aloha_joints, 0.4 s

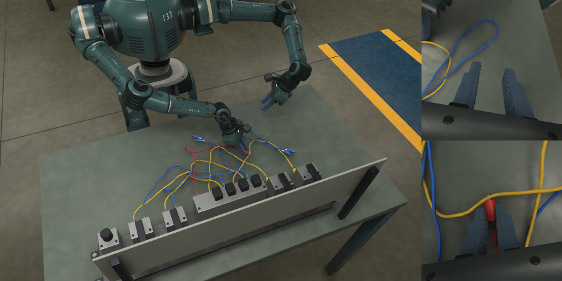R joints 73 -19 -112 56 63 -43 43, 460 241 16, 33 38 -86, 76 -65 0, 13. L joints 56 79 -65 99 111 -88 -101, 359 361 137, -23 -43 -87, -88 47 0, 28. Torso joints 483. Base. Camera 1151 -148 1056, -59 21 -78, 34 94 0
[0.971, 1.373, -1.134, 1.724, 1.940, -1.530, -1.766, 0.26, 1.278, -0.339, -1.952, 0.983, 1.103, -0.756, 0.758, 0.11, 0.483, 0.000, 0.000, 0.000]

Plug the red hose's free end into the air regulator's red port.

[0.971, 1.373, -1.134, 1.725, 1.939, -1.529, -1.765, 0.26, 1.323, -0.230, -1.963, 1.219, 0.998, -0.796, 0.920, 0.00, 0.483, 0.000, 0.000, 0.000]
